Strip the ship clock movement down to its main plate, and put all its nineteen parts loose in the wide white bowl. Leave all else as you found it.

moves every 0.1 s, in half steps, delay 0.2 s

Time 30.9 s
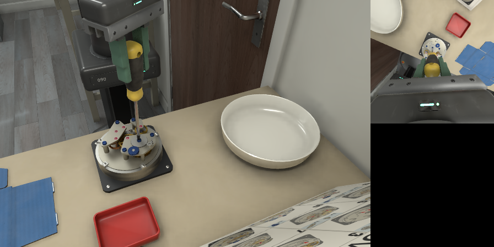C544 R480566348500600500451500413032e459478433

R498504512499400502500
R494504511502400501500
R493504508502400501500
R493504508499400502500
R491504507499400502500
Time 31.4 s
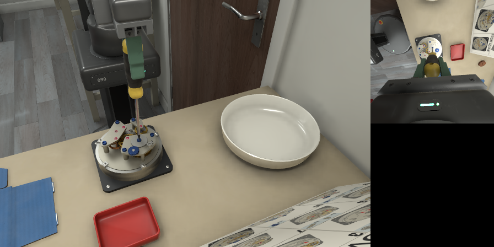C544 R480566350501600500540500409032e458477435

R489504507499398502500
R488504504499398502500
R489504502499400502500
R489504500499408502500
R494504500499442502500
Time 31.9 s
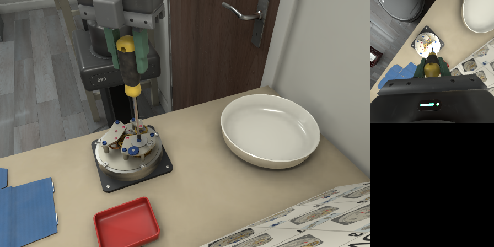C544 R478566352501600500598499478032e457476436

R496504500499478502500
hold
hold
R497496501
R498490499499504502500
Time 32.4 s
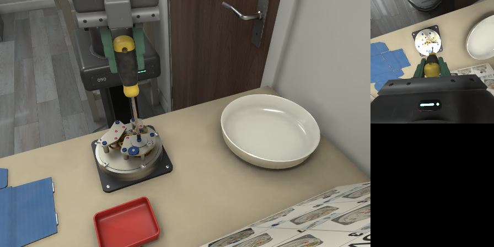C544 R477566352500600500597500522032e457476436

R498486499499518502500
R502488501498538499500
R502490501498566499500
R501492498500590500500
R502494494500600500500
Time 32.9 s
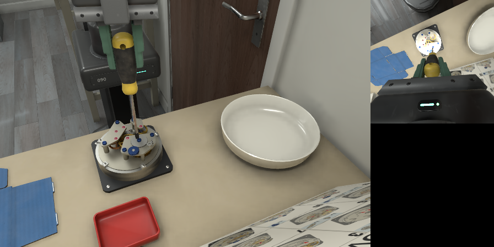C544 R477564351500600500600500508032e456476437

R501498492500604500500
R500498489500606500500
R498498489500606500500
R498498489500606500500
R496498488498606499500
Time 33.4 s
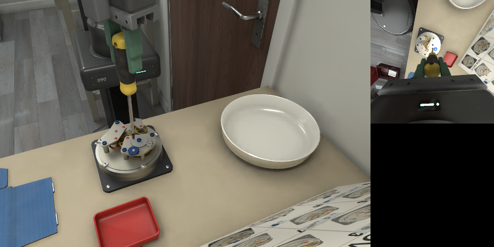C544 R477564349500600500567500426032e457477435

R495498485498606499500
R492498486500606500500
R490500486500604500500
R488500487500604500500
R485500488500600500500
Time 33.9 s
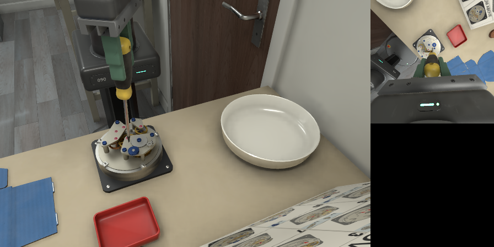C544 R476563345500600500474500403032e458478432

R487502489500588500500
R490504492500562500500
R493504497498536499500
R496504500498516499500
R497504501
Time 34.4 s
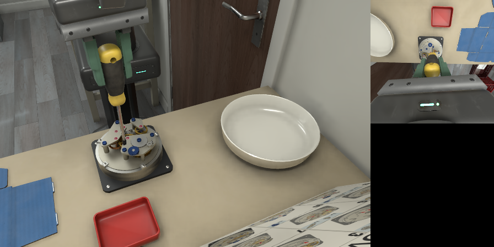C544 R473564341500600500412500453032e457480428

R499506502
R499506502500500500500
R499504502
R499504502
R499504502
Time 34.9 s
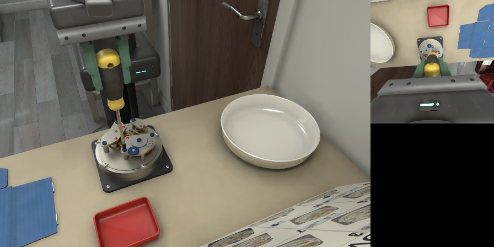C544 R472566341500600500408500460032e457480428

R499506502
hold
hold
R501496503
R500486504
hold
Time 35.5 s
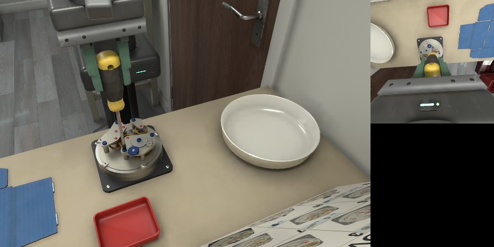C544 R472567341500600500408500460032e457480428

R499496504
R499504502
R499506502
R499504502
R499504502
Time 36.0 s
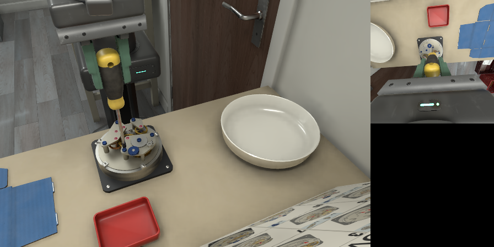C544 R472566341500600500408500460032e457480428

R499504502
R499504502
R499502502
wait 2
R499504502500488500500
R501504503500472500500
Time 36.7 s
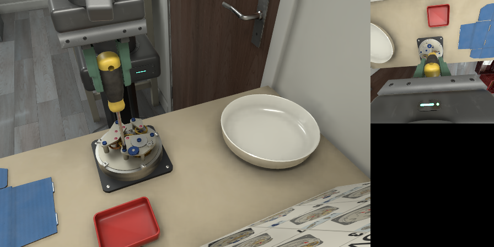C544 R472567341500600500408500460032e457480428

R500504504500456500500
R502504505500440500500
R503504508500422500500
R505504510499410502500
R502504511499404502500
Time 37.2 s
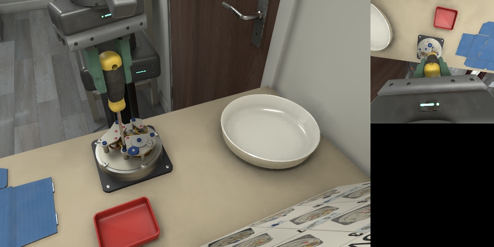C544 R473567341500600500425500434032e457480428

R500504511500402500500
R498504510500402500500
R496504509500402500500
R496504511500402500500
R494504511500402500500
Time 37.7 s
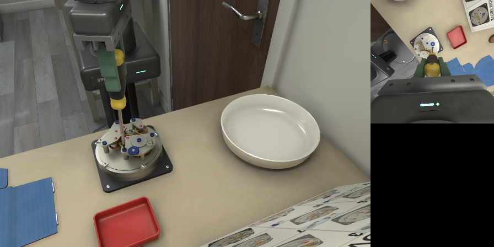C544 R474567344500600500502500400032e457479430

R493504508499402502500
R491504507500402500500
R492504505498402499500
R490504505498402499500
R490504503499402502500
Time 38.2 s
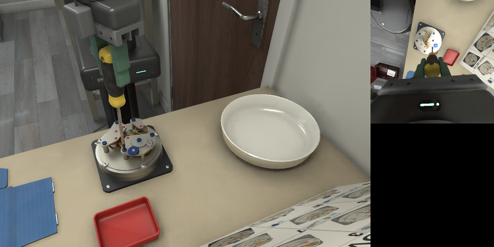C544 R472567346500600500580500440032e456478431

R491504501499408502500
R494504500500442500500
hold
R499506502500496500500
hold
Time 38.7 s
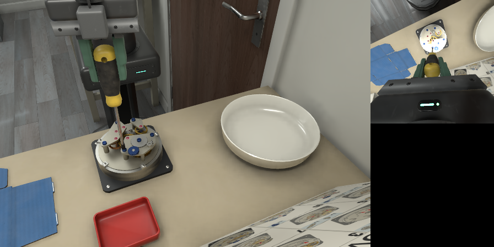C544 R470567346500600500599500515032e456478432

hold
R500496500
R499490502500504500500
R499484502498518499500
R500482504498538499500
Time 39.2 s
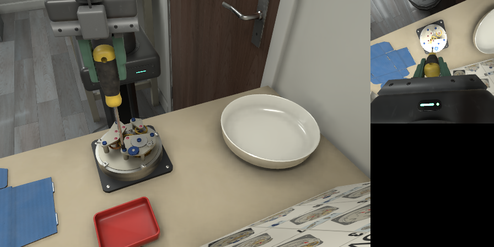C544 R470567346500600500599500516032e456478432

R500486504500566500500
R500490506500588500500
R498494506500598500500
R496496505500602500500
R495498502500602500500
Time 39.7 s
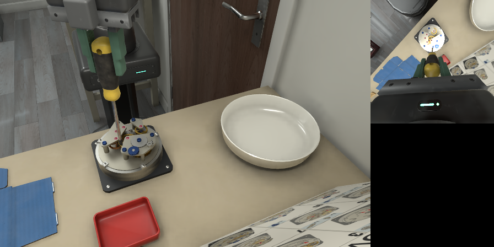C544 R470564346500600500595500470032e455477433

R493498502500602500500
R492498499500602500500
R492498499500604500500
R490498498500604500500
R485498499500602500500
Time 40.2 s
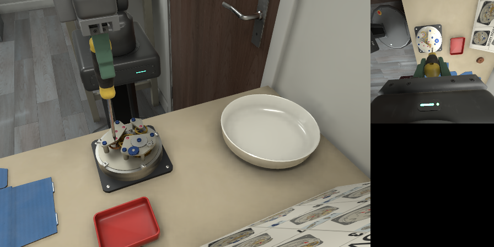C544 R469564346500600500531500405032e455477434

R484498498500602500500
R484498498500602500500
R483500500500598500500
R482502502500588500500
R483504504500562500500
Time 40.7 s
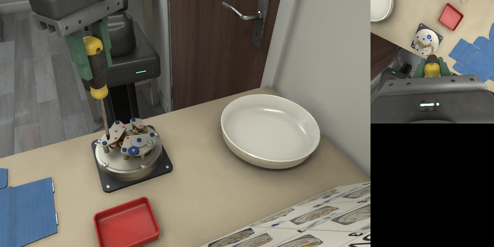C544 R465564345500600500439500421032e454477433

R488506504500536500500
R494506504500516500500
R499504504
R499504502
R499504502
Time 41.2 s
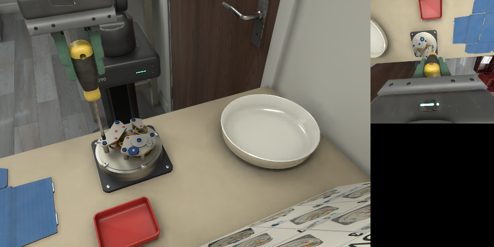C544 R462565345500600500408500460032e453477432

R499504502
R501504503
R500506504
R499506504
hold
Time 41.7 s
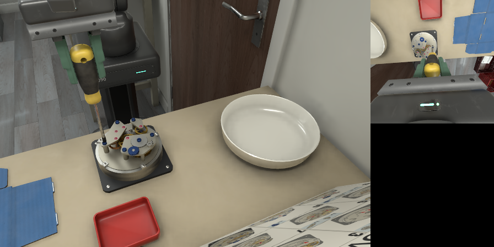C544 R462567345500600500408500460032e453477432

R499502502500502500500
hold
hold
R499504502500486500500
R500504504500470500500
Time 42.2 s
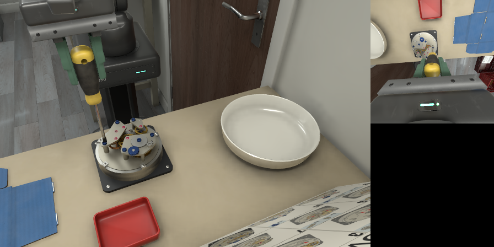C544 R462567345500600500408500461032e453477432

R500504504500454500500
R502504507500440500500
R503504508499418502500
R505504510499398502500
R502504511499390502500
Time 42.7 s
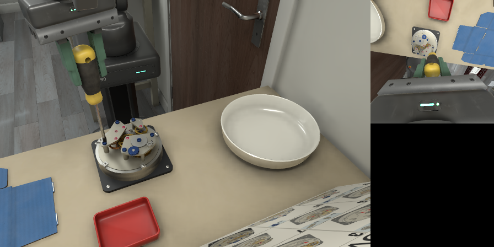C544 R462567346501600500425501434032e453477432

R500504513500390500500
R498504512500390500500
R496504511500388500500
R494506511499388502500
R492506510499388502500
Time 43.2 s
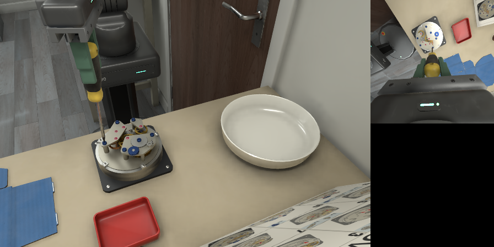C544 R463567349500600500513500401032e453476435

R491506507500388500500
R490506505500390500500
R490506505500390500500
R490506503500396500500
R493506502500434500500
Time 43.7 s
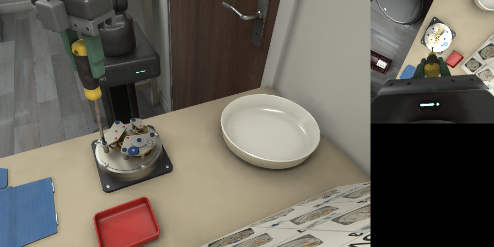C544 R461567350500600500592500461032e452476436

R497506501500476500500
hold
hold
R499496502
R499488502500502500500
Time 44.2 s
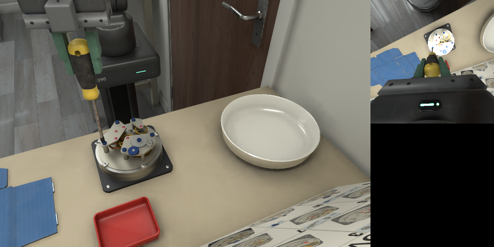C544 R459567350500600500600500509032e451476436

R502482505500518500500
R505480508500538500500
R508486512500564500500
R511492515500586500500
R513496518500596500500
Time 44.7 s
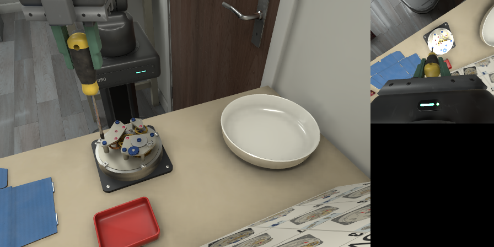C544 R460564351500600500600500495032e451475438

R513496516500598500500
R512498513500600500500
R512498513500600500500
R510498512500600500500
R508500512500600500500
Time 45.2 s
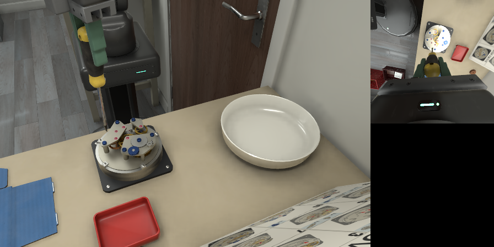C544 R463563354500600500560500420032e451474441

R505500510500602500500
R503498510500602500500
R503498510500600500500
R502498511500598500500
R500498513500594500500
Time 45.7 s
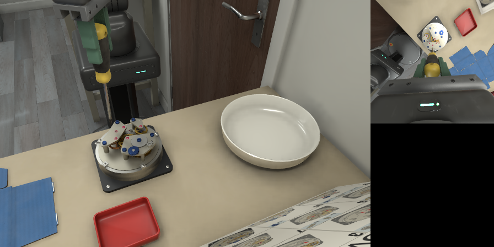C544 R465564357500600500471500404032e451473443

R500500513500586500500
R500504513500562500500
R500508511500536500500
R499508508500516500500
R500506504
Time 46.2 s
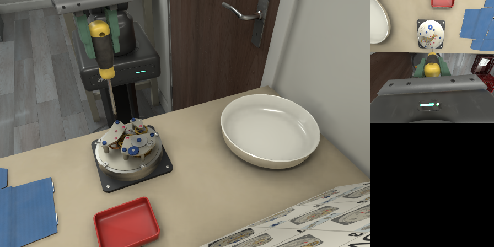C544 R466564360500600500411500454032e451473445

R501504503
R499506502
R499506502
R499504502
R499504502
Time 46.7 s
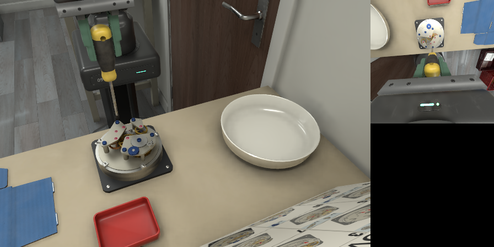C544 R466566361500600500408500460032e451473445

R499506502
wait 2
R499496502
R500486500
R500488500
R499498502
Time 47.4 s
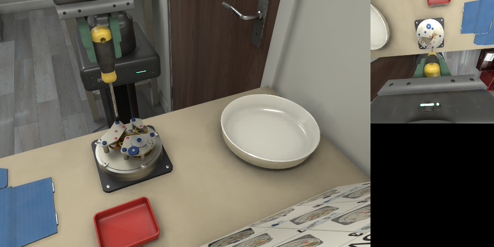C544 R466566361500600500408500460032e451473445

R499504502
R499504502
R499506502
R499506502
R499504502
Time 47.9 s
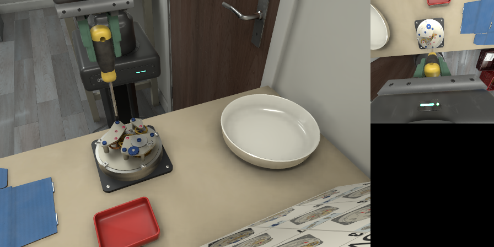C544 R466566360500600500408500460032e451473445

R499504502
hold
hold
R501504503500488500500
R500504504500472500500
R502504507500454500500
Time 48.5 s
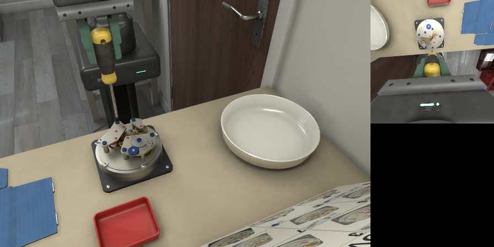C544 R466567360500600500408500460032e451473444

R502504507500440500500
R503506508500422500500
R503506510502408501500
R503506510502404501500
R500506511500402500500
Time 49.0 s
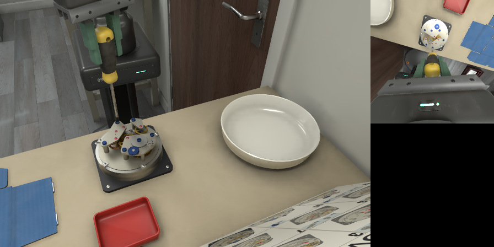C544 R466567361500600499436500423032e451473446

R498506512500402500500
R498506512500402500500
R496506509499402502500
R495506509499402502500
R493506508500402500500
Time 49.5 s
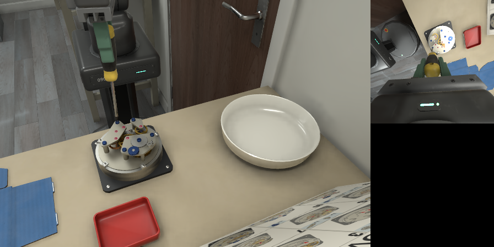C544 R466567364501600500521499402032e450472448

R491506507500402500500
R490506505500402500500
R490506503499402502500
R491506501499402502500
R491506501499408502500
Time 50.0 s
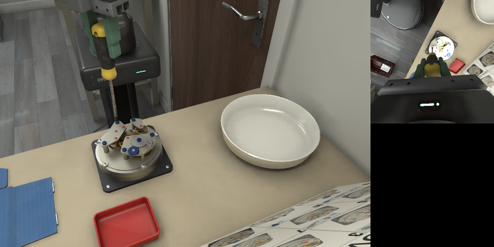C544 R465567366501600500590499456032e450472449

R494506500500442500500
hold
hold
hold
R499498502
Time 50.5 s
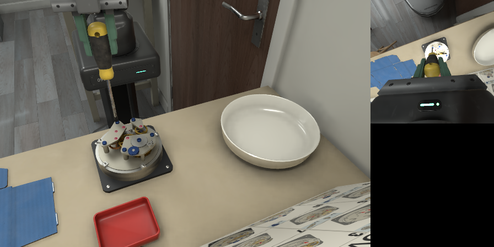C544 R463567366500600500599500516032e449472449

R499490502500502500500
R501484503500518500500
R504484501500538500500
R510488502500564500500
R514490503500586500500
R516492502500598500500
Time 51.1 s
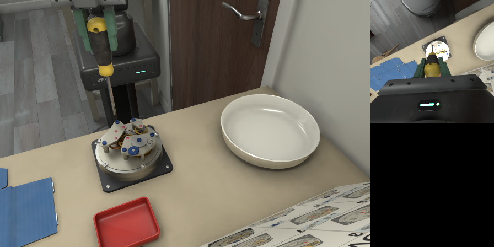C544 R463565366500600500600500502032e449472450

R519496501500602500500
R520498499500604500500
R518498498500604500500
R517498496500604500500
R515500495500604500500
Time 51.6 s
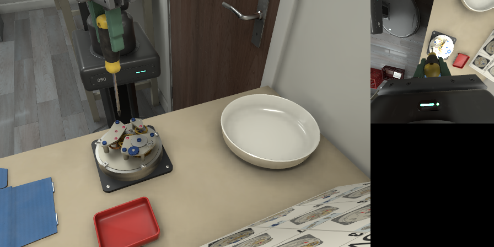C544 R468564365500600500564500423032e450472450

R510500495500604500500
R510498495501604498500
R508498495501604498500
R508500495500602500500
R505502498500596500500
